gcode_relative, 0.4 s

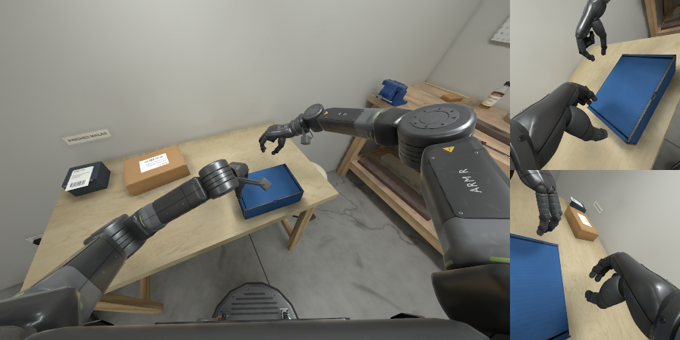R 604 -70 1008, 7 23 -97, 26 93 25, 26, tips 16 26 125, 24 67 125, 6 67 125, -10 40 66, -21 39 60. L 427 37 1000, 8 -2 -100, -98 17 -9, 64, tips 13 -10 126, 21 -88 126, 3 -89 126, -13 -95 122, -27 -95 107. Base. Head -1 48. Camera 72 -2 1480, 67 -1 -74, -2 -100 0

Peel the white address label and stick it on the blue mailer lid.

T1 G91 G1 X-10.9 Y-12.5 Z0.5 A-1.6 B0.1 C2.0 S20.4
T1 M100 (thumb) -1.7 5.7 0.5
T1 M100 (index) -0.1 -3.7 0.0
T1 M100 (middle) 0.0 -2.9 -0.3
T2 G91 G1 X-0.4 Y23.8 Z-0.1 A0.8 B-2.4 C1.5 S70.1
T2 M100 (thumb) 1.8 10.7 -1.9
T2 M100 (index) 3.0 -1.8 -0.8
T2 M100 (middle) 2.9 2.7 -0.8
T2 M100 (ring) -0.1 28.4 -7.0
T2 M100 (little) 2.1 19.8 3.9
M100 (base) 0.0 0.5 0.0
